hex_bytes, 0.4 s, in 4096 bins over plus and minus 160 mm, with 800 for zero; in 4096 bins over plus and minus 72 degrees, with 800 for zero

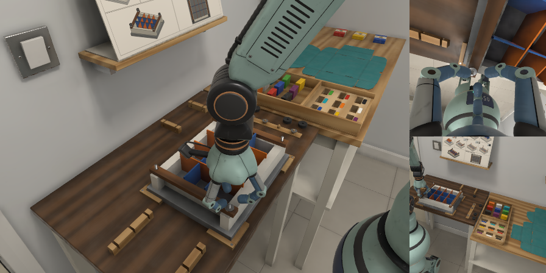R 46 462 384, 2 100 2, 73 -3 68, 28, tips 0 -22 133, 19 11 133, -19 11 133. Base. Camera 554, -1 61 79, 100 2 0

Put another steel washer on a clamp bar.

A85BE66DA80480C800CDC800800800800800800800800800800800800
